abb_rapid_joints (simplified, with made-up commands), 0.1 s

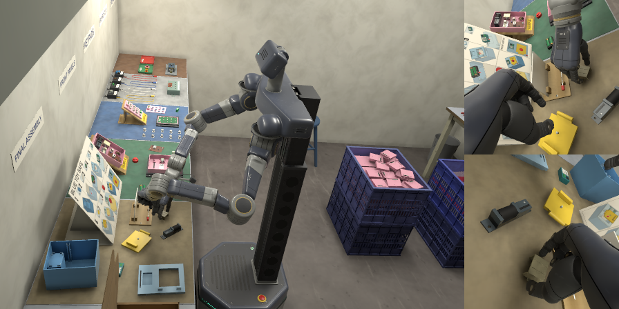R joints 2 56 -90 68 48 -41 15, 462 150 23, 0 0 -100, 51 86 0, 27, tips 15 18 125, 15 75 126, 6 44 74, -10 40 66, -22 39 60. L joints 62 65 -75 76 94 -79 -62, 509 286 162, 1 0 -100, -35 94 0, 11, tips 15 -28 124, 15 -66 125, 7 -43 74, -10 -40 66, -21 -39 60. Torso joints 613. Base. Camera 459 1558 1255, -16 -83 -53, -99 10 13
T_ROB_R: MoveAbsJ [2.1,55.9,-90.5,68.1,48.4,-41.2,15.3], v10, fine, tool0;
T_ROB_R: g_MoveTo 26.8;
T_ROB_R: Set_thumb [15.4,17.8,124.7];
T_ROB_R: Set_index [15.3,75.3,125.5];
T_ROB_R: Set_middle [6.1,44.0,73.7];
T_ROB_R: Set_ring [-9.7,40.0,66.2];
T_ROB_R: Set_little [-21.7,38.8,59.8];
T_ROB_L: MoveAbsJ [62.1,64.9,-74.5,76.1,93.9,-79.2,-62.3], v10, fine, tool0;
T_ROB_L: g_MoveTo 11.4;
T_ROB_L: Set_thumb [14.6,-28.2,124.2];
T_ROB_L: Set_index [15.1,-65.8,125.4];
T_ROB_L: Set_middle [6.7,-43.2,73.8];
T_ROB_L: Set_ring [-10.1,-39.9,66.1];
T_ROB_L: Set_little [-21.0,-38.9,59.8];
Set_torso [613.2];
Set_base [0.0,0.0,0.0];

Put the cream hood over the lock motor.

T_ROB_R: g_MoveTo 18.3;
T_ROB_R: Set_thumb [15.4,24.8,124.7];
T_ROB_R: Set_index [15.3,70.3,125.5];
T_ROB_R: Set_middle [6.1,44.0,73.9];
T_ROB_R: Set_little [-21.5,38.7,59.8];
T_ROB_L: g_MoveTo 11.3;
T_ROB_L: Set_thumb [15.2,-28.3,124.1];
T_ROB_L: Set_index [15.0,-65.7,125.4];
T_ROB_L: Set_middle [6.6,-43.2,73.6];
T_ROB_L: Set_little [-20.6,-38.9,60.0];
Set_base [0.0,-0.2,0.0];
